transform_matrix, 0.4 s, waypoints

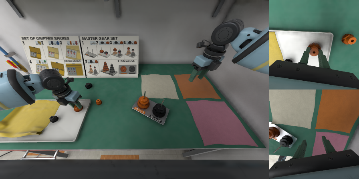R 544 -318 1003, 0 0 -100, 35 -94 0, 53. L 463 338 854, -1 0 -100, -17 -98 0, 29. Base. Head 0 49. Camera 191 0 1312, 66 0 -75, 0 -100 0
right matrix: 0.938 0.346 0.000 0.544 0.346 -0.938 -0.002 -0.318 0.000 0.002 -1.000 1.003; gripper: 0.053
left matrix: 0.985 -0.175 -0.008 0.463 -0.175 -0.985 -0.003 0.338 -0.007 0.004 -1.000 0.854; gripper: 0.029
base: 0.000 0.000 0.000
head: 0.001 0.849

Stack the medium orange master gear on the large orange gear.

right matrix: 0.941 0.339 -0.002 0.544 0.339 -0.941 0.003 -0.317 -0.001 -0.003 -1.000 1.003
left matrix: 0.983 -0.186 -0.005 0.463 -0.186 -0.983 -0.005 0.337 -0.004 0.005 -1.000 0.878; gripper: 0.000
head: 0.000 0.848
